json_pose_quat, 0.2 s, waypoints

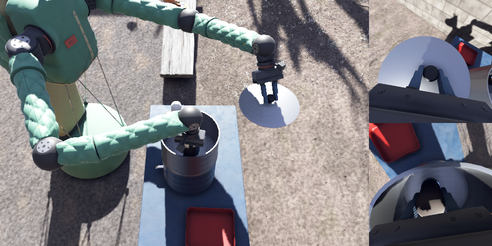R 877 -322 944, 0 -1 -100, -98 -20 0, 50. L 1111 -47 1074, 41 -47 -78, -75 -66 0, 33. Base. Camera 1163 -1043 2144, -24 56 -80, 92 39 0
{"right": {"position": [0.877, -0.322, 0.944], "rotation": [0.001, 0.775, -0.632, 0.003], "gripper": 0.050}, "left": {"position": [1.111, -0.047, 1.074], "rotation": [0.136, 0.862, -0.388, 0.298], "gripper": 0.033}, "base": [0.000, 0.000, 0.000]}

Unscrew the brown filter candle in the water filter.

{"right": {"position": [0.878, -0.322, 0.944], "rotation": [-0.003, 0.807, -0.590, 0.004], "gripper": 0.039}, "left": {"rotation": [0.137, 0.861, -0.387, 0.299], "gripper": 0.021}}
